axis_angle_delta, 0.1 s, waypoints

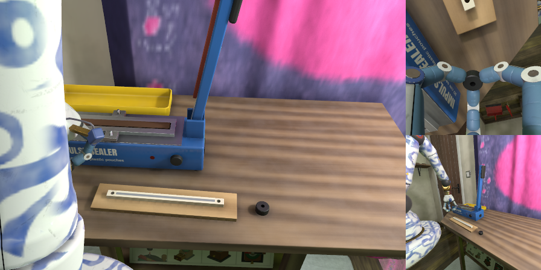R 365 154 52, 1 0 -100, -73 68 -1, 20, tips 0 -19 132, 16 8 131, -15 9 131. Base. Camera -34 -162 527, 75 12 -65, 18 -98 3

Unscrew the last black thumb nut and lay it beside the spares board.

position: -1.0 0.3 -3.6; rotation: 0.09 0.17 -0.98 1.6; gripper: 0.6; thumb: 0.0 0.5 -0.2; index: -0.7 -0.3 -0.4; middle: 0.7 -0.4 -0.4
base: 0.0 0.0 0.0
